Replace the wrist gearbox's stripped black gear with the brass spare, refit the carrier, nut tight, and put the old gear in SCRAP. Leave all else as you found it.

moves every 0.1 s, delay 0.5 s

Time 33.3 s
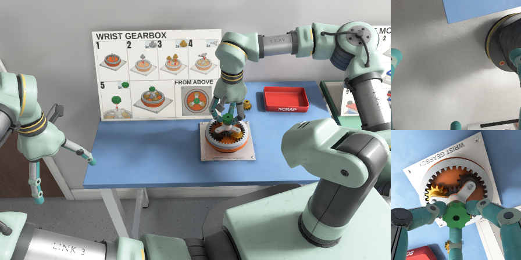C547 R518673423500600500441500581030t500477646i521511647m480511646e588606413 L411657362500600500595500532142t500582647i571459647m429459647e417593291

R502499499500573500500
R502499499500573500500e500509504
R502499499500573500500
R501499499500573500500
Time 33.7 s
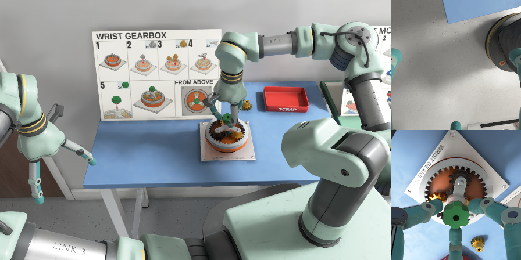C547 R518673423500600500496500600040t500472646i524514647m476513646e588606414 L411657362500600500595500532142t500582647i571459647m429459647e417593291

R501499500500573500500
R501499500500573500500
R502498500500573500500
R502498499500573500500
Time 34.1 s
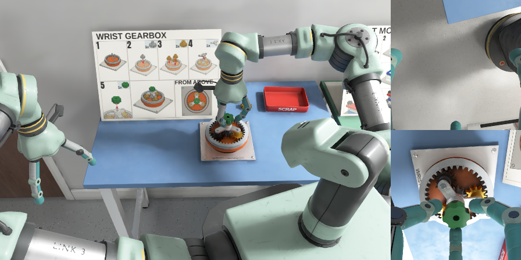C547 R518673423500600500568500574040t500471646i525514647m476514646e588608414 L411656362500600500595500532142t500582647i571459647m429459647e417593291

R502499499500573500500
R501499499500573500500
R501499499500573499500
R501499499500573499500
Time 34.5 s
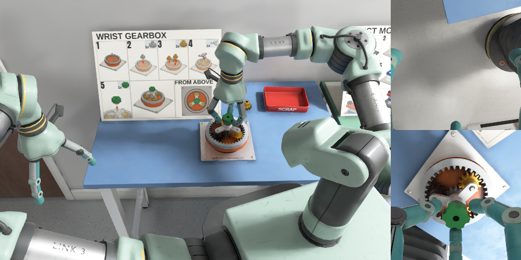C547 R518673423500600499600500504040t500471646i525514647m476514646e589610415 L411657362500600500595500532142t500582647i571459647m429459647e417593291

R501499499500573499500
R501499499501573500500
R501499499500571500500t500504500i496498500m503499500
R502499499500561500500t500505500i495498500m504498500
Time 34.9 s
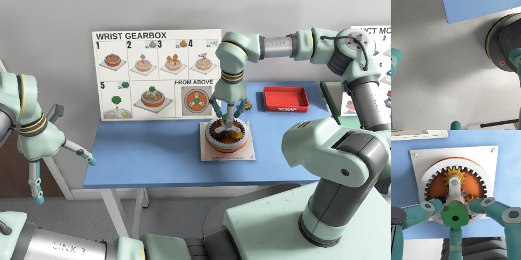C547 R518673423500600499574500432040t500471646i525514647m476514646e589612416 L411657362500600500595500532142t500582647i571459647m429459647e417593291

R502499499500548500500
R501498499500530500500t500505500i495498500m503498500
Rt500505500i496497500m503498500
R501499499500506500500t500505500i496497500m503498500
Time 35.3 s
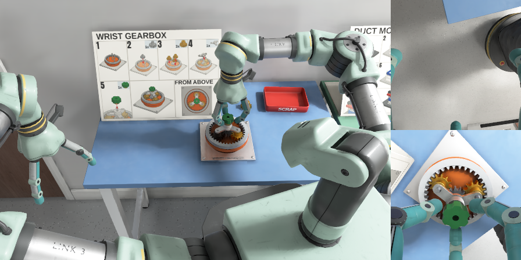C547 R518673423500600500505500400039t500472646i524514647m476513646e589614417 L411657362500600500595500532142t500582647i571459647m429459647e417593291

Rt500499500i500499500m504498501
Rt500507497i490495496m508495497
Rt500515493i482490490m516490491
R502499500500498500500i481490490
